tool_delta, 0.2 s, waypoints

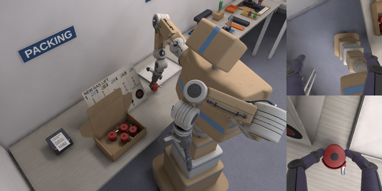R 30 1194 1180, -22 96 16, 54 -2 84, 41, tips 0 -29 145, 0 29 146. L 107 782 413, 0 100 0, -41 0 91, 126, tips 0 75 146, 0 -74 147. Base. Camera 1276, -3 74 67, 100 4 0

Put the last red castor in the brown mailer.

R480452504501500499486t500522492i500468488 L500500500500500500500 B501500500
